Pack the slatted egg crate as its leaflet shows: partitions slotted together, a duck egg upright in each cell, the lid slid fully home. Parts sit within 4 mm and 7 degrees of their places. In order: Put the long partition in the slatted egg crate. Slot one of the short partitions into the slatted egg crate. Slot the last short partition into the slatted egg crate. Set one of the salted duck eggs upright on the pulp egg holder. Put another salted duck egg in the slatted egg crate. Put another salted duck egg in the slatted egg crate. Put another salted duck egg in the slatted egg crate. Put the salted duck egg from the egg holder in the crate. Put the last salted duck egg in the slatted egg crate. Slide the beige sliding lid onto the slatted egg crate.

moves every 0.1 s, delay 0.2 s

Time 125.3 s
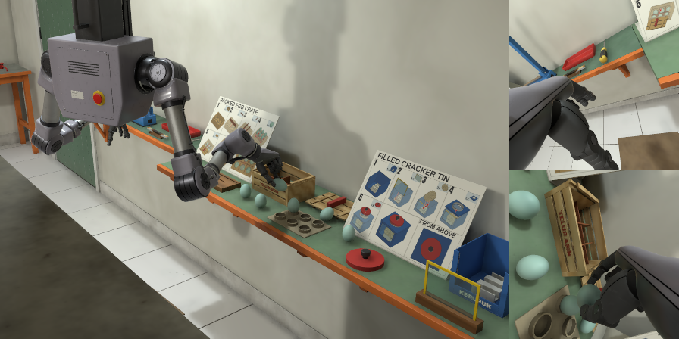C521 R523700750554579472545501589020t515522624i522568626m505545563r488543556l472540551e453668669 L351702877500600500454500411096t515512623i526395624m505394625r484394622l460398603e307671784

R515519462489502473500
R512515471492501478500
R509510479494501484500
R506505489497501492500
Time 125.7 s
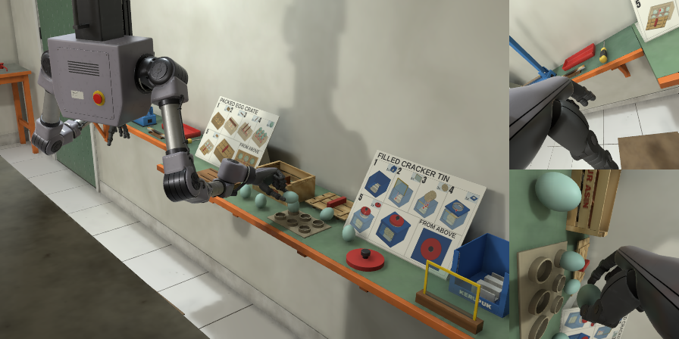C521 R531706732580544459548495588020t515522624i522568626m505545563r488543556l472540551e448664660 L351702877500600500454500411096t515512623i526395624m505394625r484394622l460398603e307671784

hold
R500500500
hold
hold
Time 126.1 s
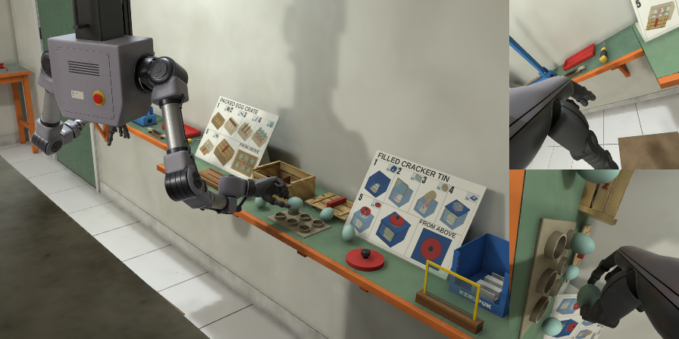C521 R534708726585530456548492588020t515522624i522568626m505545563r488543556l472540551e449663659 L351702877500600500454500411096t515512623i526395624m505394625r484394622l460398603e308671784

hold
R501499500
hold
hold
hold
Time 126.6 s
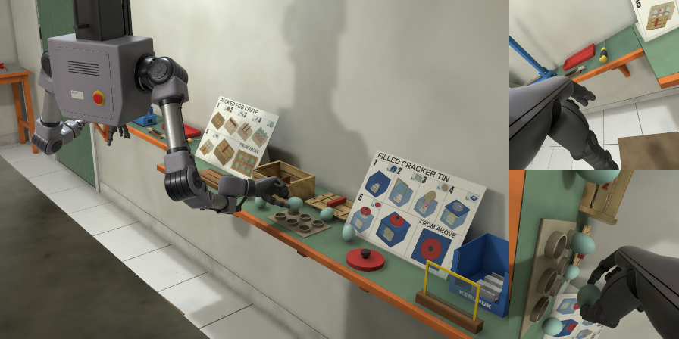C521 R534708726585530456548493587020t515522624i522568626m505545563r488543556l472540551e449663659 L351702877500600500454500411096t515512623i526395624m505394625r484394622l460398603e308671784

R499512500
R498523500
R498526501
R498524501500499500500
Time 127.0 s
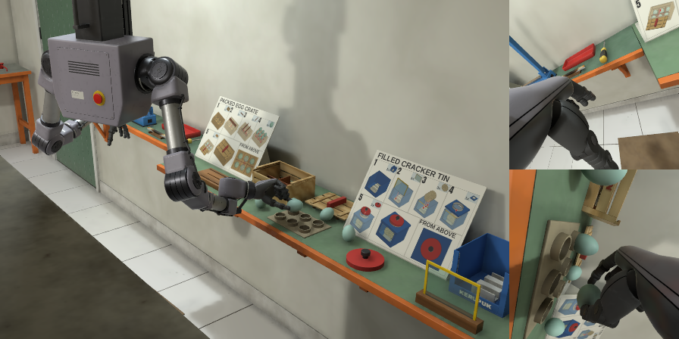C521 R533712726585530456548493587020t515522624i522568626m505545563r488543556l472540551e449663660 L351702877500600500454500411096t515512623i526395624m505394625r484394622l460398603e308671784

R499517500
R500510499
R500505500
hold
